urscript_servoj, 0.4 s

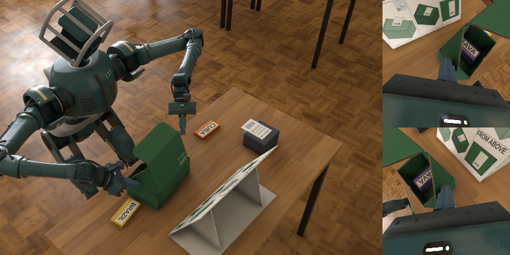R joints 109 61 -108 100 -53 46 -39, 523 -179 169, 30 68 -67, 91 -42 -1, 0. L joints 108 62 -103 125 -99 43 24, 470 128 169, 51 -53 -68, -72 -69 0, 0. Torso joints 259. Base. Camera 1270 -723 1331, -48 54 -70, 75 66 0
servoj([1.8949, 1.0585, -1.8832, 1.7533, -0.9227, 0.8057, -0.6860]) # right
rq_move(255) # right
servoj([1.8768, 1.0851, -1.7922, 2.1849, -1.7248, 0.7455, 0.4167]) # left
rq_move(255) # left
set_torso([0.259])
set_base([0.000, 0.000, 0.0000])

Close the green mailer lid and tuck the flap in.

servoj([1.9013, 1.0706, -1.9079, 1.8523, -0.9888, 0.7410, -0.5994]) # right
servoj([1.8524, 1.0325, -1.7870, 2.2328, -1.8422, 0.7547, 0.5659]) # left
set_base([0.000, 0.000, -0.0002])
